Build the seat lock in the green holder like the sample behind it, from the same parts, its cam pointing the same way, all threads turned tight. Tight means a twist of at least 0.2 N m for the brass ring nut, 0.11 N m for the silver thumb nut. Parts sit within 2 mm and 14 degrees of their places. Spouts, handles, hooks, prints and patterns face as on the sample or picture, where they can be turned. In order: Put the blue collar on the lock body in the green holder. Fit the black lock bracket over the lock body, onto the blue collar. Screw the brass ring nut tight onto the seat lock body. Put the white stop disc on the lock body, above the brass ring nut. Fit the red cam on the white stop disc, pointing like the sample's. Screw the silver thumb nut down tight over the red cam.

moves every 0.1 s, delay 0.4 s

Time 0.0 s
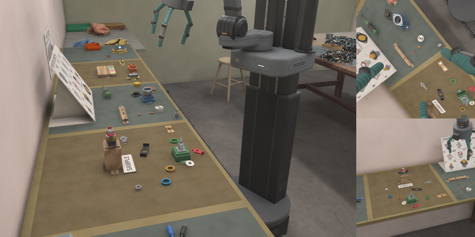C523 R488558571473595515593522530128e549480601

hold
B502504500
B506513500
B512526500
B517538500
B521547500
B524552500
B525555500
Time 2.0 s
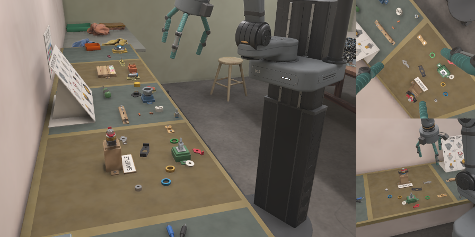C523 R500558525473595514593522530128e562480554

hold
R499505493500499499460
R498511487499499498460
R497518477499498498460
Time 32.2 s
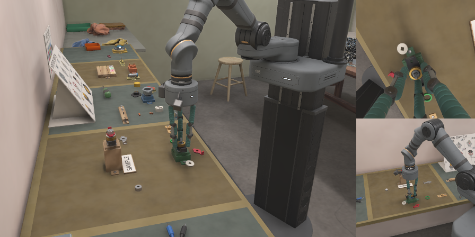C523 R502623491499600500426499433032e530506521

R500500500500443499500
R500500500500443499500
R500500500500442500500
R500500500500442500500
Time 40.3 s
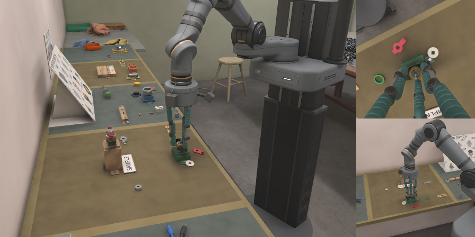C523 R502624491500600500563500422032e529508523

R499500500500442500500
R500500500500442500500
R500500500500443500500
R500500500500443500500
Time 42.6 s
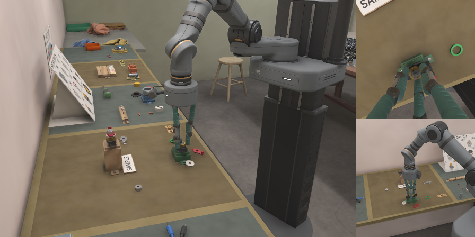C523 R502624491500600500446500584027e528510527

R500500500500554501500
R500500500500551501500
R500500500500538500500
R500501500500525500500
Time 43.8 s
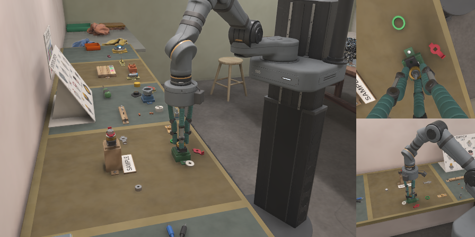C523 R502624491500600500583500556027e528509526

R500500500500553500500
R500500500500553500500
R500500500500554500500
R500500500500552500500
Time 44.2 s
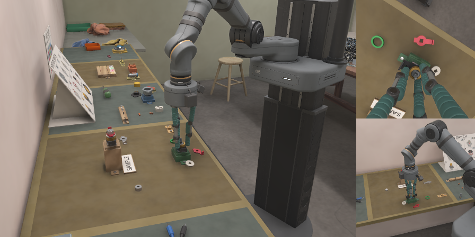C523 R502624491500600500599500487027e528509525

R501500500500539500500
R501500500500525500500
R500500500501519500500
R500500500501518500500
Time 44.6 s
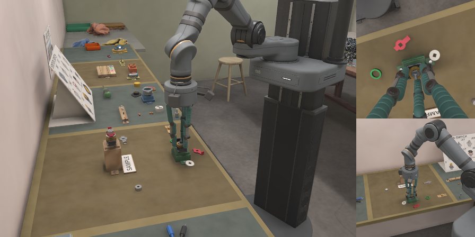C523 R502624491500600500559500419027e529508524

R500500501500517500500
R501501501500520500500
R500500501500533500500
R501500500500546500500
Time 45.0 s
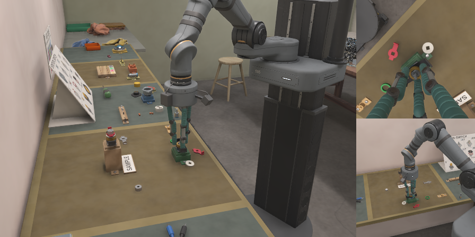C523 R502624491500600500523500403027e529508523

R501500500500552500500
R500500500500554500500
R500500500500554500500
R500500500500553500500
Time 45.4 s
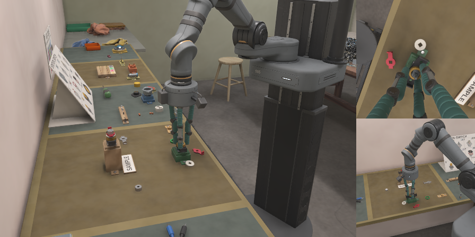C523 R502624491499600500490500400027e529507523

R501500500500553500500
R501500500500554500500
R501500500500554500500
R500500500500554500500
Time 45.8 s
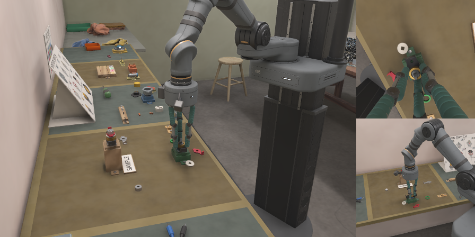C523 R502624491499600500421499438027e530507521

R500500500500554500500e499501500
R501500500500550500500
R500500500500531500500
hold
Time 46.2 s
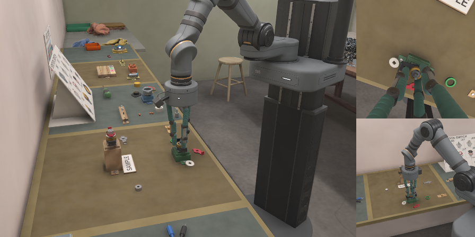C523 R502624491499600500403499524027e531506520

hold
hold
R501500500500500500510
R501500500500500500505
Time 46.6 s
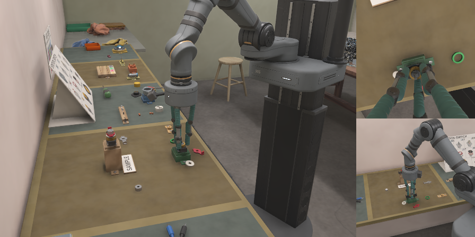C523 R502624491499600500432500574027e531506519

hold
hold
R499500500500487500500
R499500500500463500500
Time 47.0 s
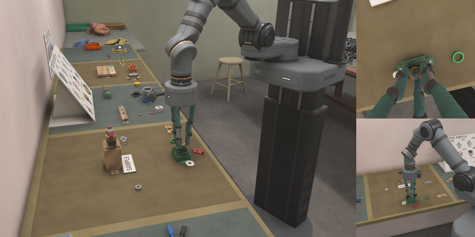C523 R502624491499600500432500574028e531506519

R500500500500447500500
R500500501500442499500
R500500500500442499500
R499500500500442500500
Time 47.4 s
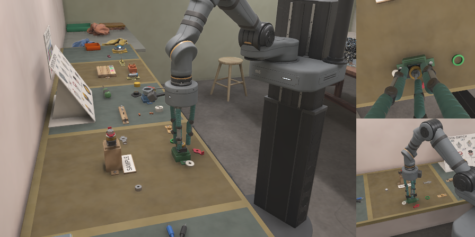C523 R502624491499600500422499562032e531506519

R500500500500441500500
R500500500500441500500
R500500500500441499500
R500500500500442499500
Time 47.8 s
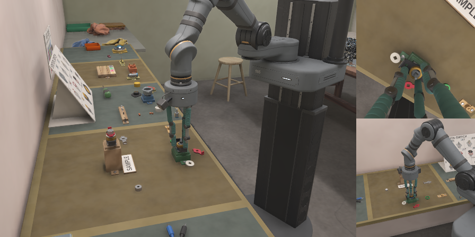C523 R502624491500600500400500492032e530507520

R500500500500442499500
R500500500500441500500
R500500500500441500500
R500500501500442499500
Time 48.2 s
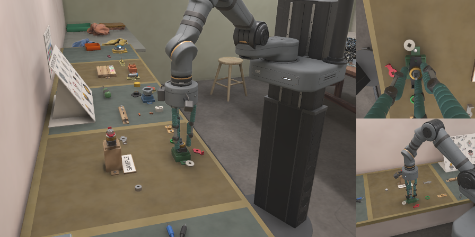C523 R502624491500600500454500411032e529507522

R500500500500442499500
R499500500500441500500
R500500500500441500500
R500500500500442499500
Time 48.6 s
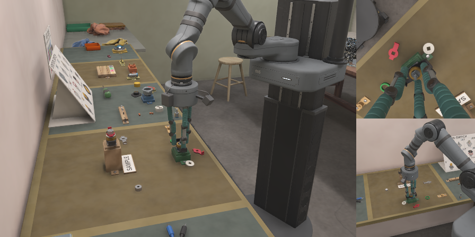C523 R502624491499600500539501408032e529508523

R500501500500442499500
R500501500500441500500
R500500500500454500489
R500499500500478500500
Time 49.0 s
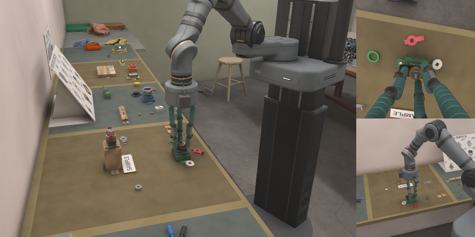C523 R502624491499600500593501462032e529508524

hold
hold
hold
R500500500500501500492
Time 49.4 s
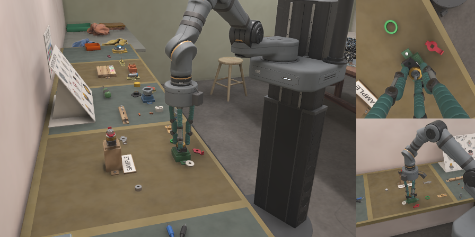C523 R502624491500600500590500544029e528509525

hold
hold
R500500500500522500500
R500500500500544500500
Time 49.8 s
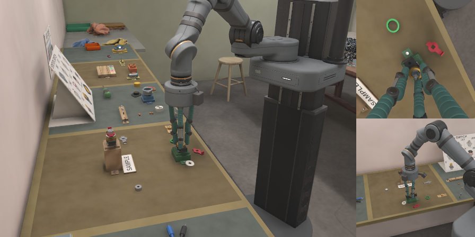C523 R502624491500600500589500545027e528509525

R500500500500552500500
R500500500500552500500
R500500500500553500500
R500500500500553500500e500500501
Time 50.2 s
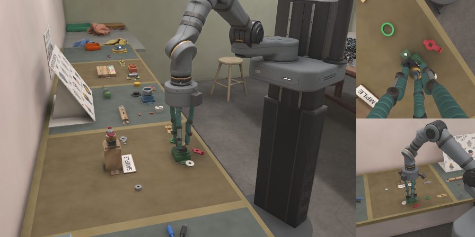C523 R502624491500600500597500523027e528509525

R500500500500553500500
R500500500500553500500
R500500500500553500500
R501500500500552501500
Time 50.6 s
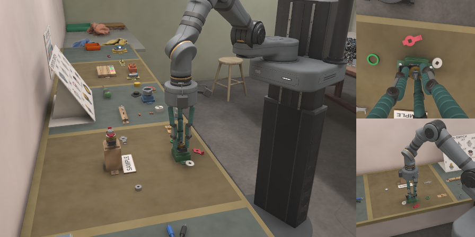C523 R502624491500600500590500456027e529508524

R501500500500552501500
R500500500500553500500
R500500500500553500500
R500500500500553500500
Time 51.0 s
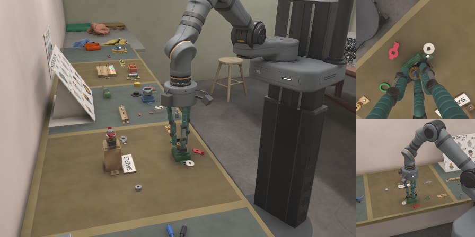C523 R502624491500600500521500402027e528508523

R500500500500552500500
R500500500500552500500
R500500500500553500500
R500500500500486500500
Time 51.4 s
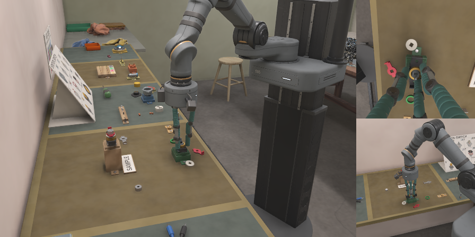C523 R502624491500600500445500417027e529507522

R500500500500464500500
hold
hold
hold
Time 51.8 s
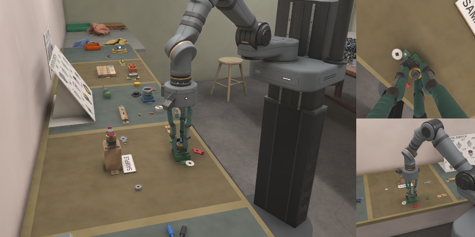C523 R502624491500600500405500469027e530507521

R500500500500510500500
R500500500500519500500
R500500500500515500500
hold
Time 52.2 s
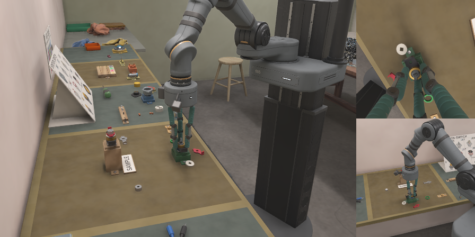C523 R502624491500600500418500443027e529507521

R500500500500502500504
hold
hold
hold
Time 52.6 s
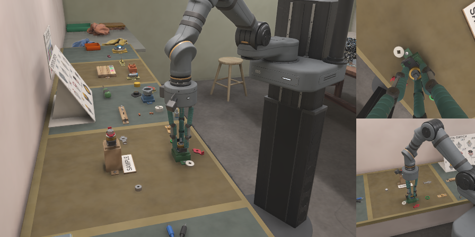C523 R502624491500600500409500459027e529507521

R500500500500507500500
R500500500500513500500
R500500500500510500500
hold
hold
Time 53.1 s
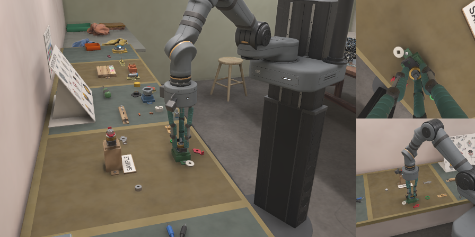C523 R502624491500600500409500459027e530507521

R500500500500501500510
R500500500500501500505
hold
hold
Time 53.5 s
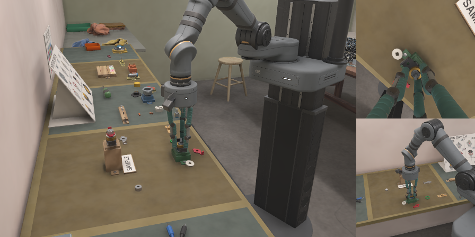C523 R502624491500600500405500470027e530507521

R500499500
R500493500
R501486499500500500505
R505475496
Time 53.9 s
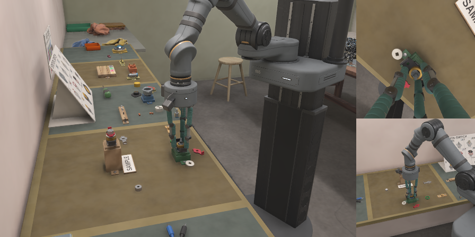C523 R502624491500600500404500471032e530507521

R511470492
R523483483
R532502476501501500500
R529520477
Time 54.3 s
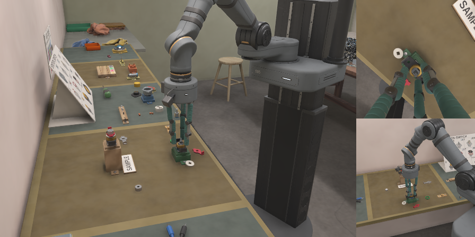C523 R502620491500600500404500471033e531505522

R519530485
R509531494500501500500
R503527499
R500520500
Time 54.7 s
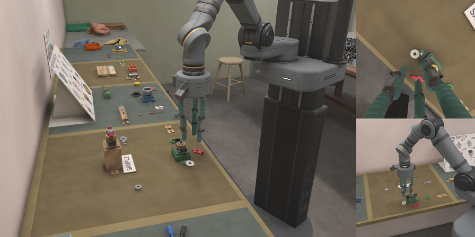C523 R513615483500600500404500471037e539501519

R500514500
R500507500
R500503500
hold
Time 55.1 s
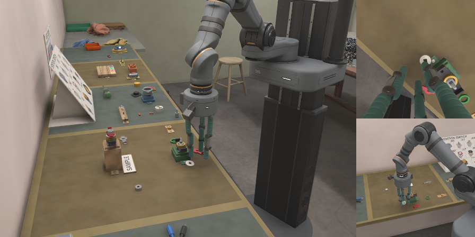C523 R516627480500600501404500472037e539508511

hold
hold
R500503500500501499500
R500506500500502499500
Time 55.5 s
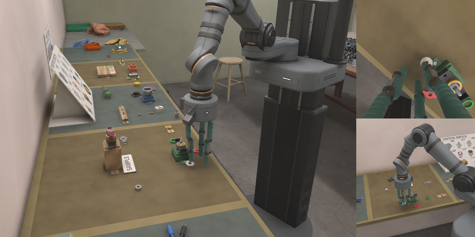C523 R517631480500600500404500472037e538510510

R499506500
R500504499
R502503498
R504503496
R506503494
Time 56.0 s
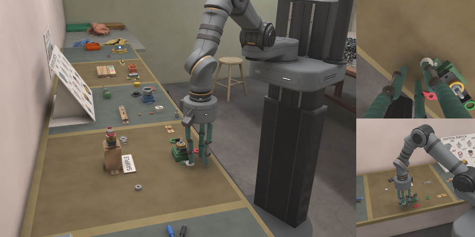C523 R516633480501600500403501474037e537511509

R507504493
R508503493
R508503493
R506502494
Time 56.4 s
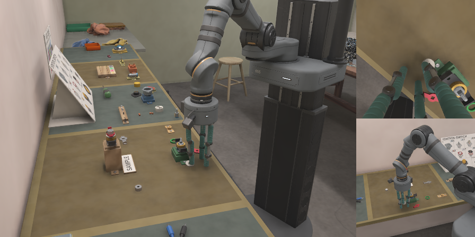C523 R517633479500600500403500474037e537512508

R503500496
R500496497
R497493499
R491494499
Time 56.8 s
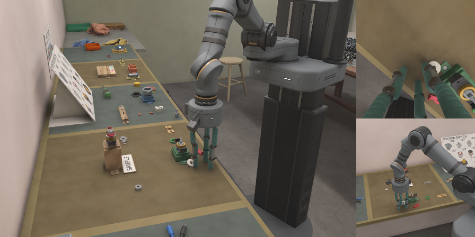C523 R520634476500600500403500474037e539513506

R485497499
R484500499
R486501499
R492501499
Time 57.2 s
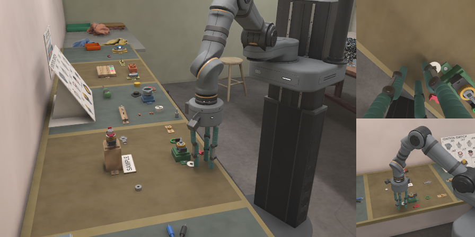C523 R520632475500600500403500474037e540512506

R497500500
hold
hold
hold
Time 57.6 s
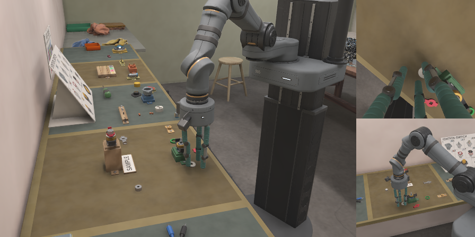C523 R514632475501600500403501474037e536514507

R496501503499497501495
R493501507499494501500
R493500508
R495501506
R497502503
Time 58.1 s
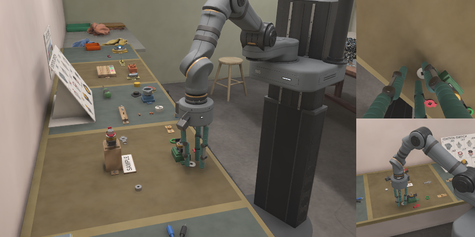C523 R513632475500600500404500473037e536514507

R499504501
R499505500
R500505500
R502504498
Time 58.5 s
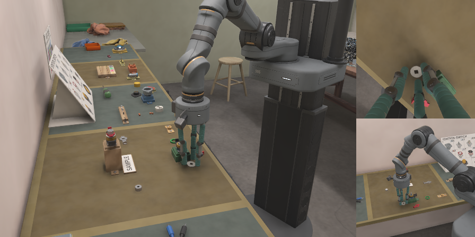C523 R510632478500600499405499469032e534514509

R504502497500499500500
R505500496
R505500496
R504500497
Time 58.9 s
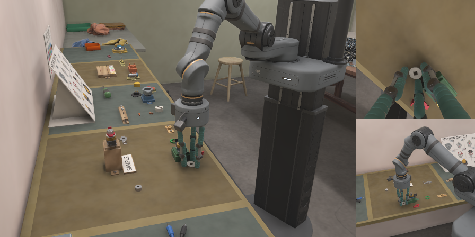C523 R510634478500600499405499469032e533515509

hold
R499500500
R498500502500500500490
R498501502
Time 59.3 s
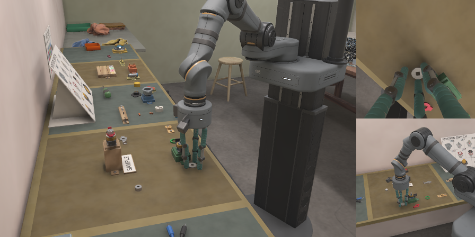C523 R512635476500600499405499468032e535515508

hold
hold
hold
hold
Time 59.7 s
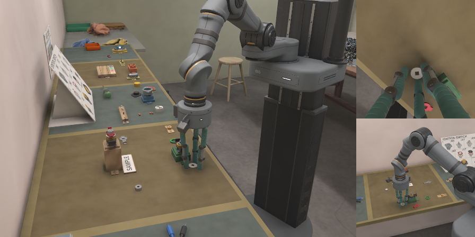C523 R512635476500600499405499468032e535515507

hold
R500500500
R500500500500500500494
hold
